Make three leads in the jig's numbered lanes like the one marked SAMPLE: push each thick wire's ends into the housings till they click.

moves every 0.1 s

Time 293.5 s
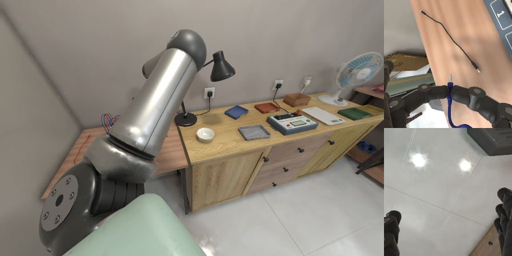C538 R620639205500600500429500571126t500425645i523574647m500574647r477574647e610534140 L437599379460580455526557578001t500513630i523422645m500494631r477411640e497514341 E545538

L509483515490544485500
L509484516489545487500
L509486516488545489500
L509487517487545491500
L510488519487545492500
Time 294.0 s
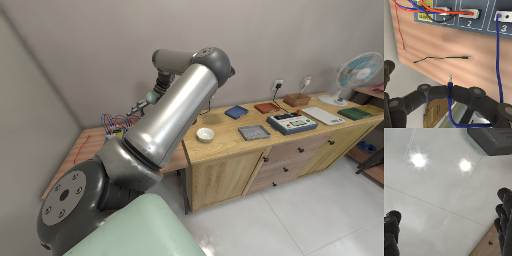C538 R620639205500600500429500571126t500425645i523574647m500574647r477574647e610534140 L442591389449583475582555515001t500513630i523423645m500494631r477411640e511522337 E545538

L510489520486546494500
L510490520485545497500e516511491
L512493521484545499500e514509491
L511495523483545501500
L508500526483545503500
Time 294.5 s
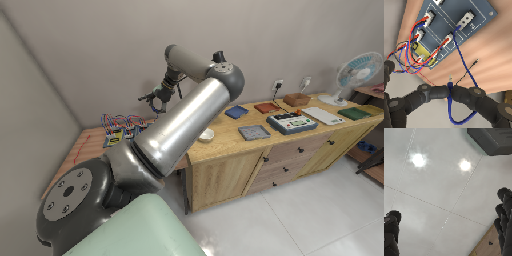C538 R620639205500600500429500571126t500425645i523574647m500574647r477574647e610534140 L449587401442581498562542434001t500513630i523423645m500494631r477411640e519530333 E545538

L506505530482544505500
L500513533482542507500
L494521535483540509500
L488529537485537509500
L485537537486533509500
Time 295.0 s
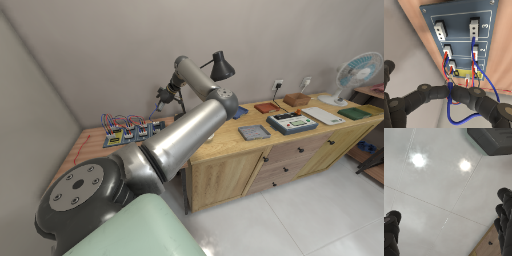C538 R620639205500600500429500571126t500425645i523574647m500574647r477574647e610534140 L448596420438576519490516402001t500513630i523423645m500494631r477411640e519548338 E545538

L486545530488527509500
L487550522490522508500
L483546513494515505500
L478537505497508503500
L476522501
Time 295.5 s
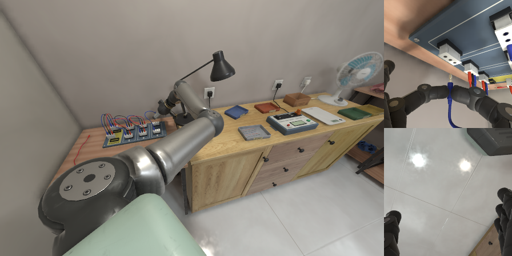C538 R620639205500600500429500571126t500425645i523574647m500574647r477574647e610534139 L440620431437572528456496410001t500513630i523423645m500494631r477411640e513569342 E545538

L479511501t500485490i500501501m500521484r500501500
L487502501t500489493i500503501m500516489r500502501
Lt500491494i500502501m500514491r500501500
Lr500503502
Li500499500r500504502
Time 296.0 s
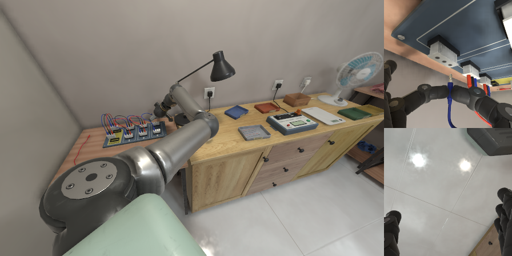C538 R620639205500600500429500571126t500425645i523574647m500574647r477574647e610534140 L434622432437572529455496411001t500513630i523425646m500494631r477413641e510571344 E545538

hold
hold
L499503499502500499500i500499499r500502501
L499507499503500499500
L499509499
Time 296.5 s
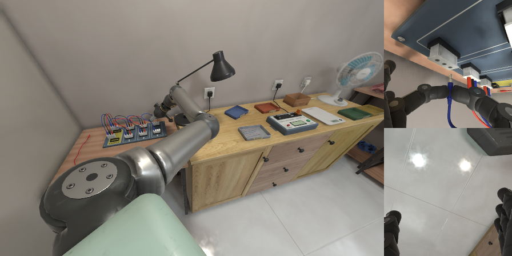C538 R620639205500600500429500571126t500425645i523574647m500574647r477574647e610534140 L434624432437572530455499411001t500513630i523423645m500494631r477418644e511572343 E545538

L499509500502500500500
L499508500
L499507499
L500507499
L500507499t500489493m500516489r500501500
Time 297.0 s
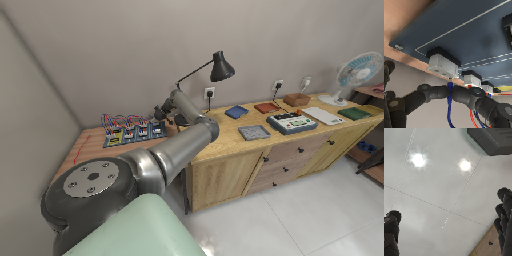C538 R620640205500600500429500571126t500425645i523574647m500574647r477574647e610534140 L434628432437571532455500411001t500513630i523423645m500494631r477419644e511575343 E545538

Lt500488492m500518487e500498501
L498503500t500486491m500521485r500501500
Lt500485490m500523483r500502501
Lt500483488m500525480
Lm500525479r500502501
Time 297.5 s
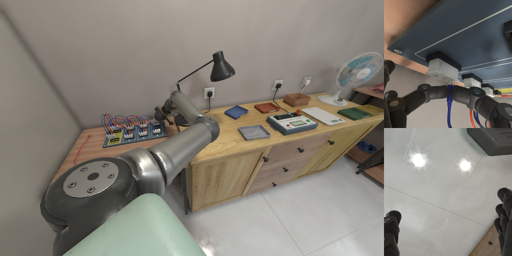C538 R620640205500600500429500571126t500425645i523574647m500574647r477574647e610534140 L434629432437571532455500411001t500513630i523423645m500494632r477422645e511575343 E545538

Lt500486491m500520485
Lt500495498m500508496r500499500
L499500499t500501500m500500501
Lm500499500
Lt500502500
Lt500502500m500498500
Lt500503500i500490496m500495500r500492495
Lt500501499i500483491m500496499r500488493
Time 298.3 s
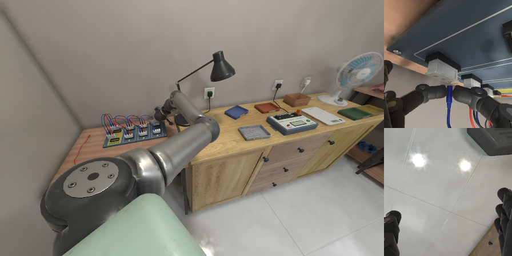C538 R620640205500600500429500571126t500425645i523574647m500574647r477574647e610534140 L434629432437571531455500411007t500515630i523417643m500491632r477417643e511575342 E545538

Lt500499499i500486492r500487492
Lt500498499i500487491r500487491
Lt500499500i500489492m500498500r500489492
Lt500501500m500497500r500491493
Li500495496
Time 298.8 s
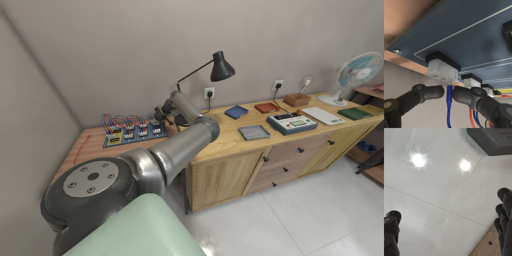C538 R620640205500600500429500571126t500425645i523574647m500574647r477574647e610534140 L434629432437571531455500411009t500514629i523399631m500488631r477400632e511575342 E545538

hold
L499499500499500499500r500499499
L498494500499500497500r500499499
L496490500498500495500
L495489500497500495500
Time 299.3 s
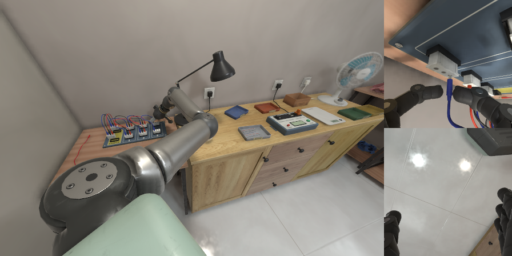C538 R620640205500600500429500571126t500425645i523574647m500574647r477574647e610534140 L433626432441575529455500411011t500515629i523398629m500486631r477399630e510572344 E545538

L496489500498500495500
L497493499499500497500
hold
hold
Lt500498500m500502500
Lt500495500m500505500
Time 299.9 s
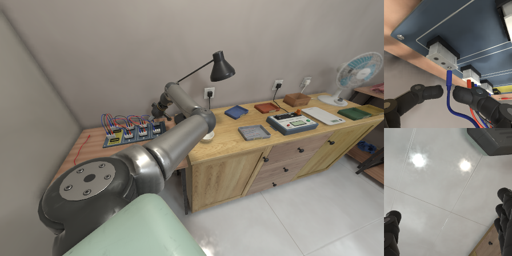C538 R620640205500600500429500571126t500425645i523574647m500574647r477574647e610534140 L432624432444578528455500411010t500514629i523398629m500487631r477399630e508568346 E545538

Lm500505500
Lt500496500m500505500
Lt500496500m500505500
Lt500496500m500505500
Lt500498498m500505497r500499499
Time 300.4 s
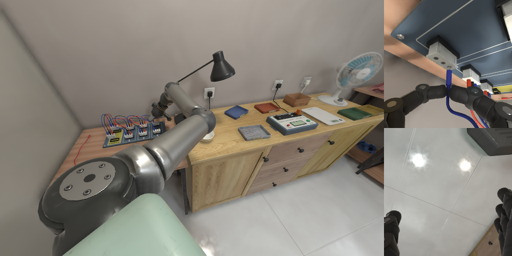C538 R620640205500600500429500571126t500425645i523574647m500574647r477574647e610534140 L432624432444577528455500410001t500510630i523398629m500492632r477399631e508568347 E545538

Lt500496497i500501501m500507495r500501500
L499501500i500502502m500508495r500501501
L500502500i500503502m500507496
L501504499i500503502m500508496r500500499
L501506499t500495497i500502502m500509495r500501500
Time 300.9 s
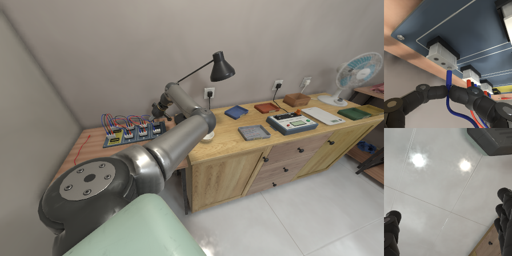C538 R620640205500600500429500571126t500425645i523574647m500574647r477574647e610534140 L433624432443577529455500410000t500510629i523401632m500492631r477402633e508568347 E545538

L500509499i500505504m500510495r500502501
L499511500t500494497r500504503
L499512501i500503502m500511494
L498513501t500493497i500503502m500512494r500504503
L498512501t500492496i500503502m500513493r500504503
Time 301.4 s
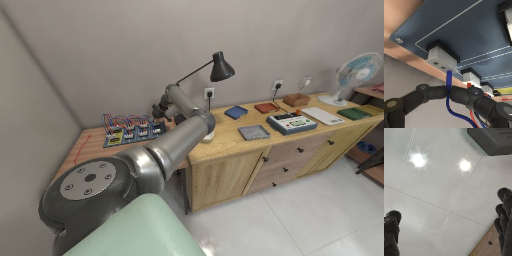C538 R620640205500600501429500571126t500425645i523574647m500574647r477574647e610534141 L432626433443577529455501410000t500511629i523406636m500492631r477406636e507569347 E545538

L499510500
Li500503502m500514492r500503502
Lt500491495i500503502m500515491r500503502
hold
Lt500490495i500502501m500516491
L499506500t500493496i500498499m500512493r500498499
L499503499t500498499i500491494m500504498r500491494
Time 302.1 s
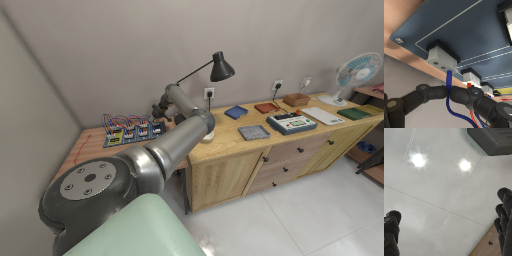C538 R620640205500600500429500571126t500425645i523574647m500574647r477574647e610534140 L432626433443577529455500410000t500511629i523409638m500492631r477409638e507569347 E545538

Lt500504500i500488491m500495500r500488491
Lt500507501i500491492m500492500r500490492
Lt500508501m500490501
L499499500t500505500i500496496m500494500
Lt500502500i500496496m500498500
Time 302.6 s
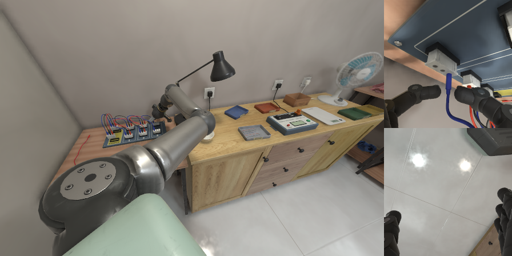C538 R620639205500600500429500571126t500425645i523574647m500574647r477574647e610534140 L433627432444578528455500411016t500517629i523401633m500484631r477398629e508569346 E545538

L501498499i500496496
L512495498m500501500
L522488496501499499500
L519475488504490497500
L508463479508480495500i500496496e513471494
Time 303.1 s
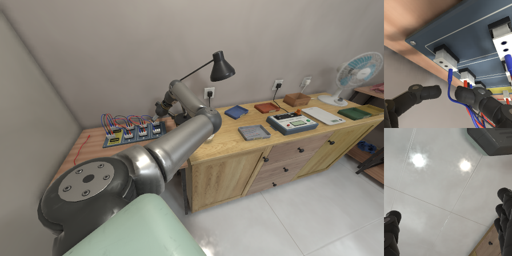C538 R620640205500600500429500571126t500425645i523574647m500574647r477574647e610534140 L440619428443578526465506407016t500518629i523402633m500484630r477397629e512566344 E545538

L495457474512471493500e508462496
L485458472514465492500
L480460471515461493500
L478463470516460495500i500496496
L476468467517459497500
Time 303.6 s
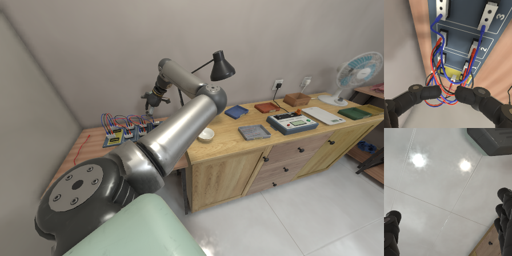C538 R620639205500600500429500571126t500425645i523574647m500574647r477574647e610533140 L431596412440580509533534412015t500518629i523402633m500484630r477397629e513546343 E545538

L475473465517459498500
L474479463517459500500
L472484461517459502500i500496496e494479499
L471489460517459504500
L472493460517460505500
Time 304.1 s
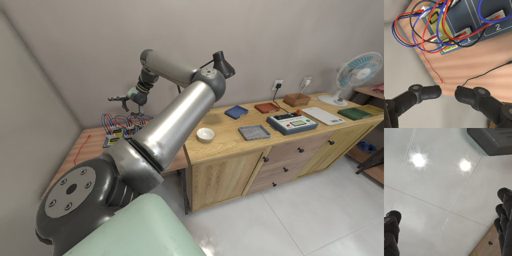C538 R620639205500600500429500571126t500425645i523574647m500574647r477574647e610534140 L418588394439579490577555466015t500518629i523403634m500484630r477397629e510534342 E545538

L472497460517461507500
L471500459518460509500
L471504459517461510500i500496496
L471508459517461512500
L472512461516462514500e491502507
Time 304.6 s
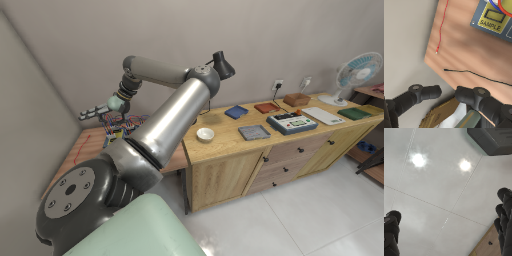C538 R620639205500600500429500571126t500425645i523574647m500574647r477574647e610534140 L401589369441574469557566549015t500518629i523403634m500484630r477397629e506533345 E545538

L473517462516462515500
L474522464517463517500
L475527466516463519500i500496497
L477533469516464521500
L480537472515465521500
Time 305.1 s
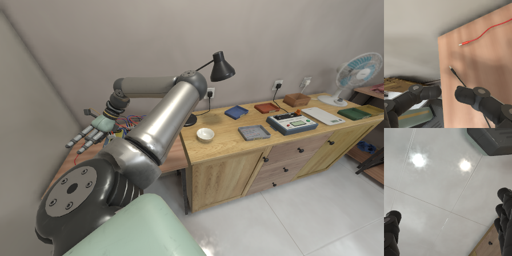C538 R620640205500600500429500571126t500425645i523574647m500574647r477574647e610534140 L388604350445567451486551585015t500518629i523401633m500484630r477397629e498538351 E545538

L481540473515466522500i500496496
L481541474514467524500
L484540477512472522500i500496497
L487536481510478518500i500498498
L491529488506487511500i500496497
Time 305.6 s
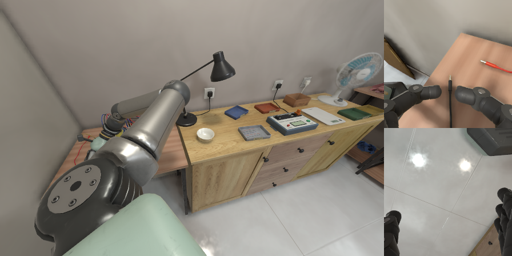C538 R620640205500600500429500571126t500425645i523574647m500574647r477574647e611534140 L380625337450559437431516570015t500518629i523399631m500484630r477397629e485547357 E545538

L495522494502495505500i500498498
L499512497501499501500i500499499
hold
Li500498498
hold
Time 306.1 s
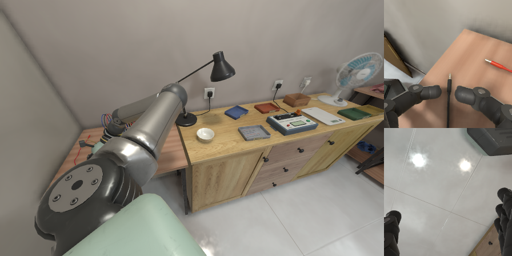C538 R620640205500600500429500571126t500425645i523574647m500574647r477574647e611534140 L379629337450559437429514569015t500518629i523399631m500484630r477397629e482550359 E545538

L499501499
L496507496
L494513492501501499500
L493516490502501498500
L493516491502501498500e491505502
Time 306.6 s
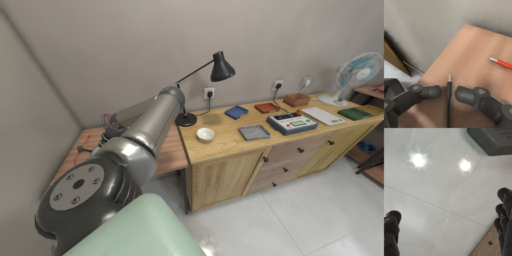C538 R620640205500600500429500571126t500425645i523574647m500574647r477574647e611534140 L377635333451561438430514570015t500518629i523399631m500484630r477397629e480553359 E545538

L495514494e492502502
L497510496e495503501
L499505499e498502500
Le500501500
Lt500497501i500498498m500503500
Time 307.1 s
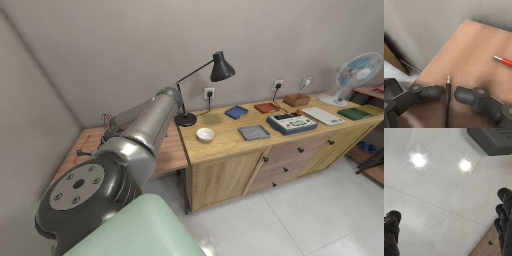C538 R620640205500600500429500571126t500425645i523574647m500574647r477574647e610534140 L376638333450561439430513570015t500517628i523399631m500484630r477397629e477553360 E545538

Lt500496501m500505500
hold
Lt500496500m500505500
Lm500505500
Lt500497500m500505500
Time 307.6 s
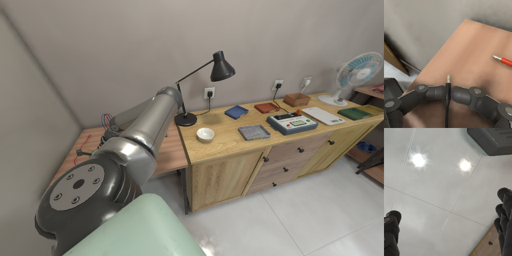C538 R620639205500600500429500571126t500425645i523574647m500574647r477574647e610534140 L376638333450562439430513570003t500512628i523400631m500492631r477397629e477553360 E545538

Lt500497501m500505500
Lt500499501m500501500
Lt500496497i500499499m500509494r500502501
Lt500490493i500502501m500518486r500504504
Lt500486490i500505504m500524480r500506505
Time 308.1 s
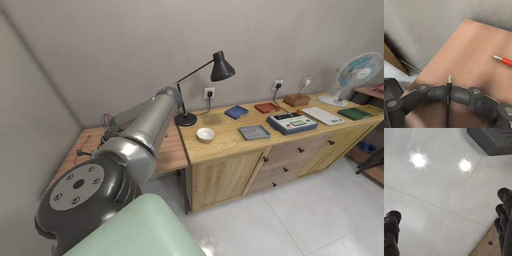C538 R620639205500600500429500571126t500425645i523574647m500574647r477574647e610534140 L376638333450562439430514570002t500512628i523403634m500492631r477400631e477553360 E545538

Li500506505r500506505
L500498499t500485490i500504503m500525480r500506505
L500490499i500503502r500506505
L500482499t500486491i500503502m500523482r500507505
L500479499t500490494i500504502m500518487r500506504
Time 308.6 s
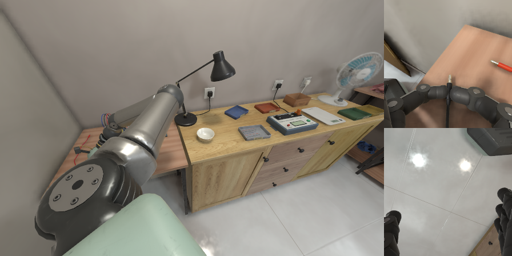C538 R620639205500600500429500571126t500425645i523574647m500574647r477574647e611534140 L376633332450562439430514570001t500512629i523410639m500493631r477409639e479551359 E545538

L500483499t500493496i500505503m500513491r500505503
L499491499r500504502
L499498499i500505503r500504502
Li500503502r500504502
Lr500504502
hold
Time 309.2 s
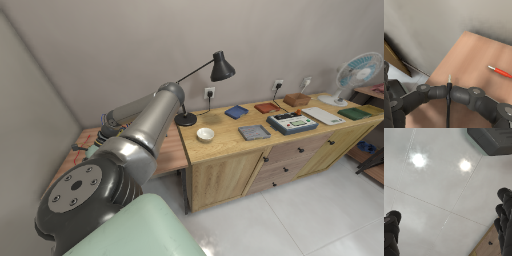C538 R620639205500600500429500571126t500425645i523574647m500574647r477574647e611534140 L376630332451562439430514570001t500512629i523416643m500493631r477417643e480549359 E545538

L502493501499503498500i500499499r500504502
L506483506497508494500
L510470511495514489500
L514460514492519485500i500502501r500502501
L517454516490523483500t500492495m500514490
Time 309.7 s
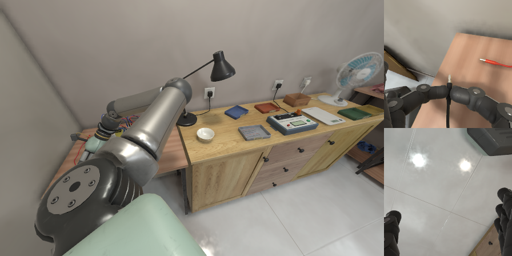C538 R620639205500600500429500571126t500425645i523574647m500574647r477574647e611534140 L380618337448565444449529581001t500512629i523416643m500493631r477420645e488544356 E545538

L518451519488526482500t500490494i500503501m500516488
L520451521487529482500t500489493m500519486
L521454522486532481500t500487492i500502501m500521484
L522459524485534481500t500486491i500503501m500523482
L522462524483536482500t500485489m500525479
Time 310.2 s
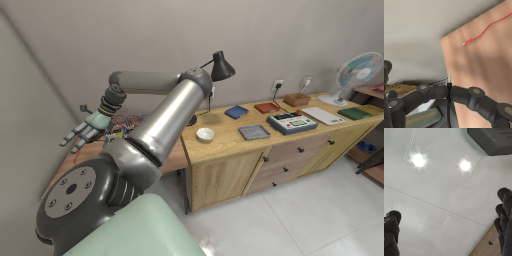C538 R620639205500600500429500571126t500425645i523574647m500574647r477574647e610534140 L392593349444571458512558581001t500512629i523420644m500493631r477421645e503535347 E545538

L523466524482538483500e521488483
L524471525482539484500e519490484
L525478524481540486500e519494484
L527485522480542487500e520499484
L529494520480542488500
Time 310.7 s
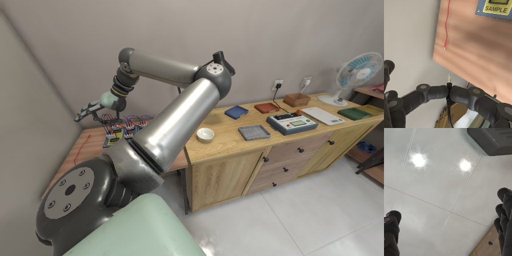C538 R620640205500600500429500571126t500425645i523574647m500574647r477574647e610534140 L406579363439576476572565523001t500512629i523422645m500493631r477421645e514531338 E545538

L529503518480542490500
L531510516480542492500
L534517515480542494500
L536522515481541496500
L539526515482539498500e526522475
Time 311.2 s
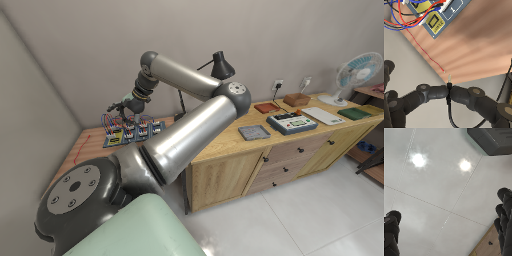C538 R620640205500600500429500571126t500425645i523574647m500574647r477574647e610534140 L425586373438578496565548441001t500512629i523422645m500493631r477421645e526541329 E545538

L541528514483536500500
L544531513484534501500
L542531514486531501500
L538530514487528502500
L535530517488526503500e508539486
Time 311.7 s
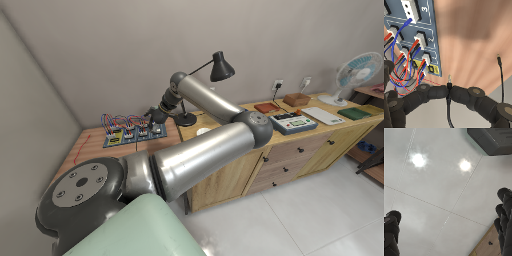C538 R620640205500600500429500571126t500425645i523574647m500574647r477574647e610534140 L446601380438578510519527406001t500512629i523422645m500493631r477421645e537555315 E545538

L531532526487528504500e501543495
L522532535487528504500t500486491i500501500m500523482r500501500
L503526546490523504500t500485489m500525479
L483519550493516503500
L472514545495511502500i500499500
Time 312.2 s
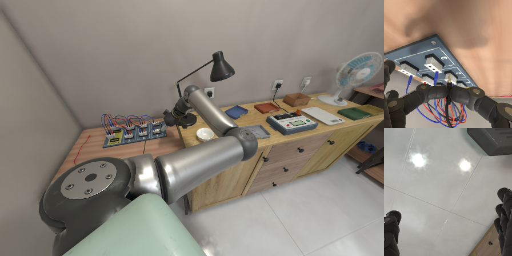C538 R619640205500600500429500571126t500425645i523574647m500574647r477574647e610534140 L455618401439577522469503405001t500512629i523423645m500493631r477422645e532570321 E545538

L468512535498507501500
L472509520500503500500
L478506508
L487502502t500487491i500501500m500523482r500501500
Lt500490494i500503501m500518487r500502501
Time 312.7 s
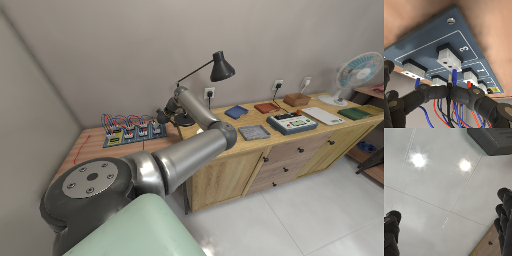C538 R620640205500600500429500571126t500425645i523574647m500574647r477574647e610534140 L443623411440577524463500407001t500512629i523422645m500493631r477423645e523573332 E545538

Lt500493496m500513491r500503501
Li500501501r500501500
L499500500i500499500
Lr500498499
hold
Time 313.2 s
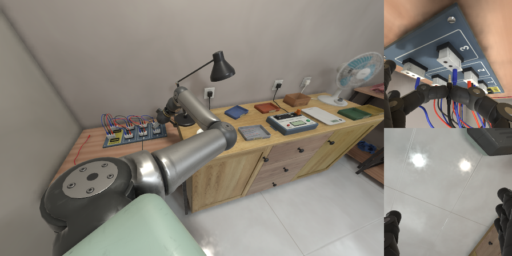C538 R620640205500600500429500571126t500425645i523574647m500574647r477574647e610534140 L443623412440577524463500407001t500512629i523424646m500493631r477424645e523573332 E545538

hold
hold
hold
hold
hold
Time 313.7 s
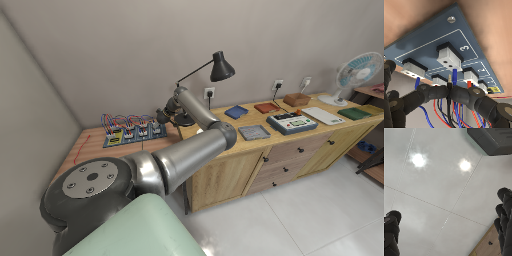C538 R620640205500600500429500571126t500425645i523574647m500574647r477574647e610534140 L443623412440577524463500407001t500512629i523424646m500493631r477423645e523573332 E545538

hold
L498503500499500500500
L498507500e499500501
L498509500
L499509500
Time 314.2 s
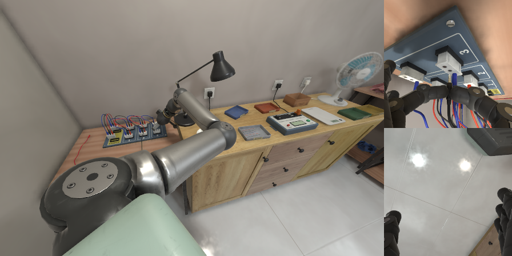C538 R620640205500600500429500571126t500425645i523574647m500574647r477574647e610534140 L443625412440577523464500407001t500512629i523424646m500493631r477423645e523573332 E545538

L499509499
L499508500
L499506500
L499506500499500500500t500491495i500499499m500515489r500499500
Lt500490493m500518487
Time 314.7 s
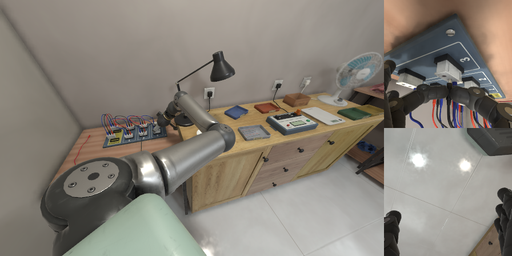C538 R620640205500600500429500571126t500425645i523574647m500574647r477574647e610534140 L442628412440577523464500407001t500512629i523423646m500493631r477423645e523575332 E545538

Lt500488492m500520485
Lt500487491m500522483
Lt500485490m500524481
Lt500488492m500520485
L499502500t500496498m500507496
L499500500t500501500m500500501
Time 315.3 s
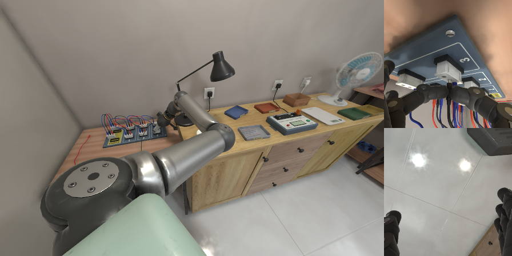C538 R620640205500600500429500571126t500425645i523574647m500574647r477574647e610534140 L442628412440577523464499407001t500512629i523423645m500493631r477422645e522575333 E545538

Lm500499500
Lt500501500
L499500500t500502500m500498500
Lt500504500i500498499m500496500r500498499
Lt500505500i500491496m500494500r500491495
Lt500503500i500484491r500484491
